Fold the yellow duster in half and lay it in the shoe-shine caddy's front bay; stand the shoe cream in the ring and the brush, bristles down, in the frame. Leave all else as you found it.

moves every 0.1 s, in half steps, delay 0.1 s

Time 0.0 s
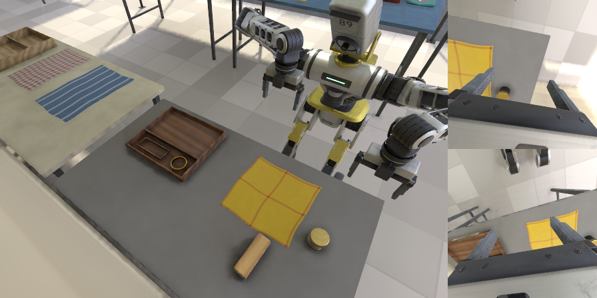C550 R539641417500600500578500438110e515599483 L595656339500600500578500438110e660613368

hold
B501500495
B504500484
B507500468
R498500500 L496500501 B511500454
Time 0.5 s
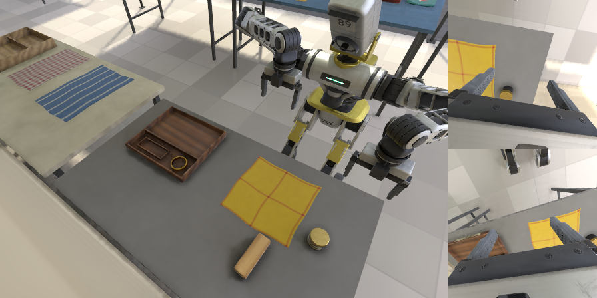C550 R537641418500600500576500435110e514599485 L590656339500600500576500436110e657613366

B514499442
B515499435
R498502502 L498500500 B516499431
R500500502 B516499432
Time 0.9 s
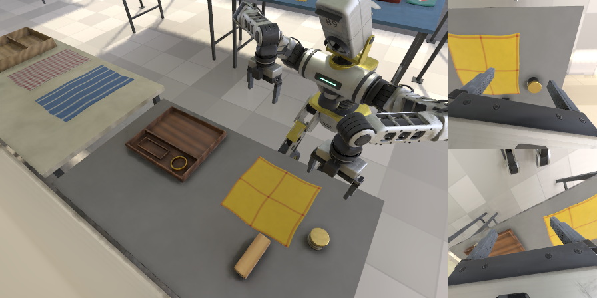C550 R523641430500600500564500423110e513599498 L561656342500600500564500423110e634613358

B515499436
B513499445
L502500500 B510499457
B506500471
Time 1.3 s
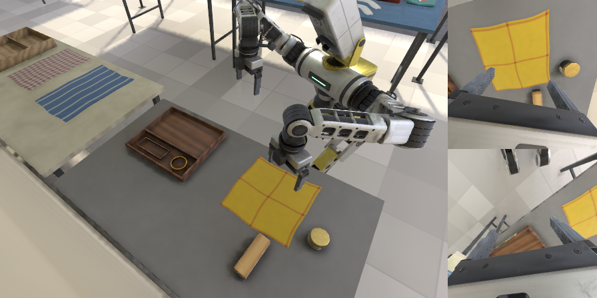C550 R512641444500600500548500412110e514599514 L532656351500600500548500412110e606613352

B503500486
R502500498 L504500497 B507500497
B518500501
R497502496 B533500501
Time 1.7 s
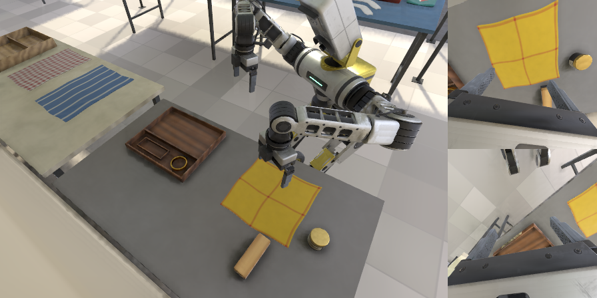C550 R509641446500600500545500411110e515599518 L526656352500600500545500411110e597613352

B546500500
B555500500
B558500500
B556500500
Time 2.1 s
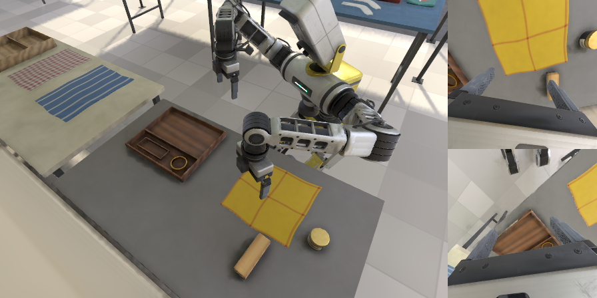C550 R490641437500600500545500411110e498599509 L507656343500600500545500411110e581613343

B550500500
B541500500
B528500500
B513500500
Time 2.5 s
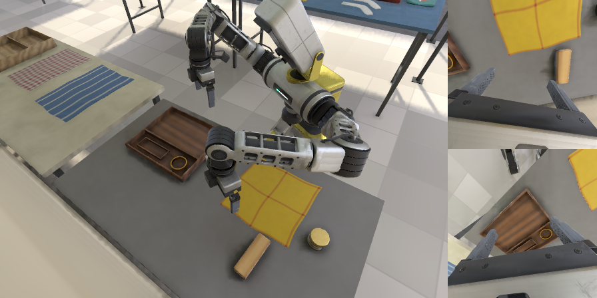C550 R471641427500600500545500411110e478599499 L489656333500600500545500411110e561613333

B504500508
B503500525
L502500498 B508501542
R499500496 B512501551
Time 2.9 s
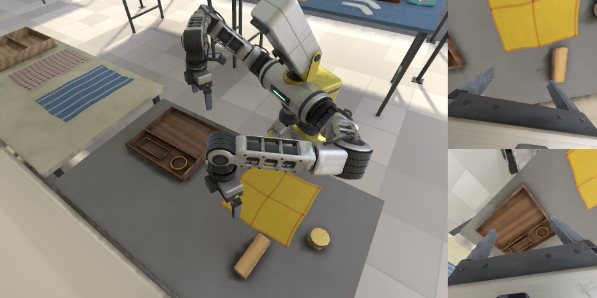C550 R470641421500600500549500413110e473599494 L492656329500600500549500413110e561613331

B512500549
B509500537
B505500518
R500500502
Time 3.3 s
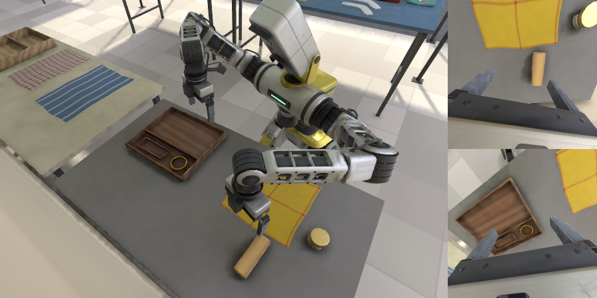C550 R471641406500600500560500420110e464599478 L505656317500600500560500420110e574613329

L498500502
R498500502
hold
R500500500
hold
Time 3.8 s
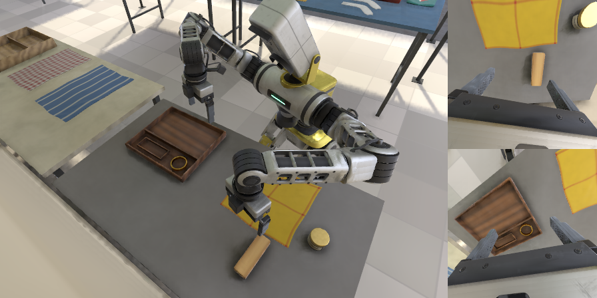C550 R470641407500600500560500420110e463599477 L504656317500600500560500420110e575613329

hold
R505506493500506500497 L507504503500492500497
R514512486500514500489 L517506507500480500489
R524522476500524500500 L530512511500466500500
R531528468500532500491 L539516518500454500491
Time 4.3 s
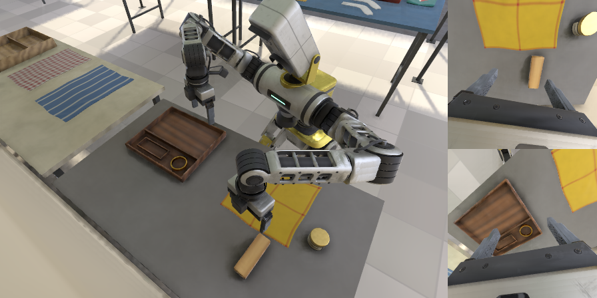C550 R473643404500600500554500416099e464599476 L507657318500600500568500427099e577614328

R537534464500536500500 L546518519500448500500
R540536459500538500491 L548518520500444500491
R542536459500538500500e523488458 L548520522500442500500e551504500
R540536459500540500491 L548520522502442500491e551504500
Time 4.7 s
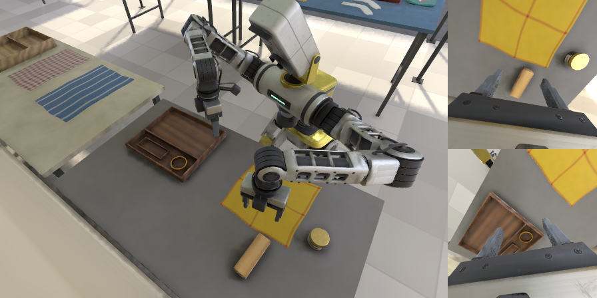C550 R481651396500600500529500404081e466598468 L517661323500600499591500459081e587615327

R540534459498540500500 L550520520502442500500e551510500
R540536459498540500491 L548520520500442500491
R540536459500540500500 L548520520500442500500
R540534459500538500491 L548520520502444500491
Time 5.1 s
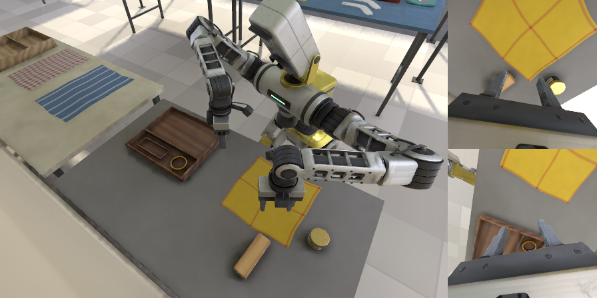C550 R489658387500600500499500400063e472596458 L528665327500600500600500502063e598617327

R540534459500538500500 L550522520502444500500
R538536459498540498491 L548520522500442500491
R540536459498540498500 L548520522500442498500
R540536459500538500492e541504455 L548520520500442498492
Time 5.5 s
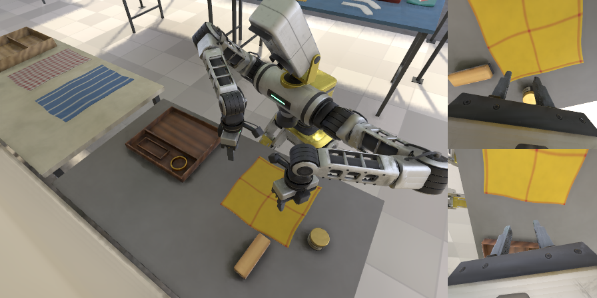C550 R498666378500600500469500405045e478597447 L538670332499600500590501544045e609623327

R538534461500536500500 L548518519500444500500
R535530464498534500497 L544516519502450500497
R526524473498526500500 L533514515502462500500
R517516483500518500500 L520510509500476500500
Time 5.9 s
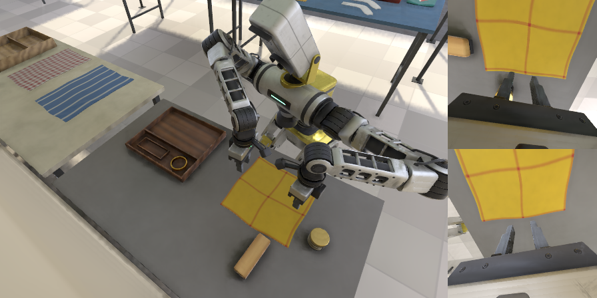C550 R506673370500600500445500416034e487598438 L548674336500600500566500575034e618631328

R509506492 L509504505500488498500
R502502498 L502500502
hold
hold
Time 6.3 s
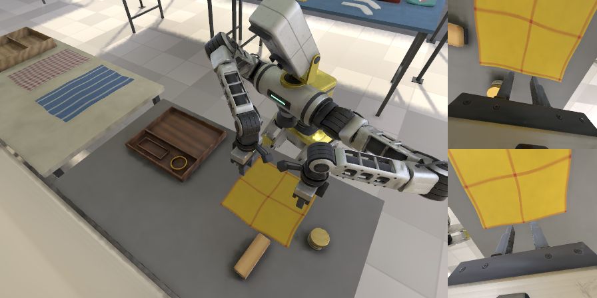C550 R508675368500600500441500420034e489600435 L550675337500600500559500580034e620634329

R500508502 L502510500
R500520502 L502520500
R498536502 L502536502
R499550504 L502550502
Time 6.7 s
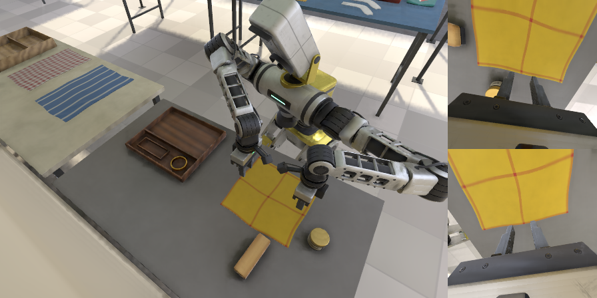C550 R508678369500600500441500419034e488600435 L550678337500600500560500580034e620635329

R499556506500502500500 L504556499
R499554506 L502554500
R499546504e484524488 L502546500
R500538502e486524490 L502536500e506522499
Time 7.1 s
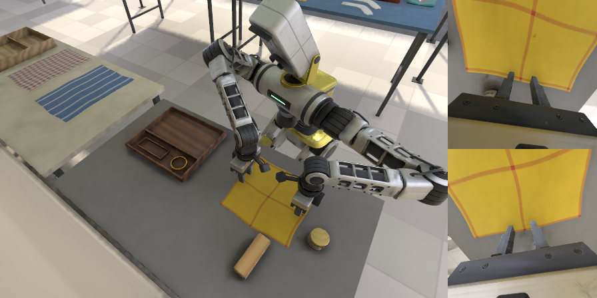C550 R507689370500600500440500420034e487604432 L551690337501600500560499580034e622639329

R500528500e495514493 L500526500e504518499
R500520500e499508494 L500520500e502508502
R500512500e495508497 L500512500
R500512500e491512497 L500512500
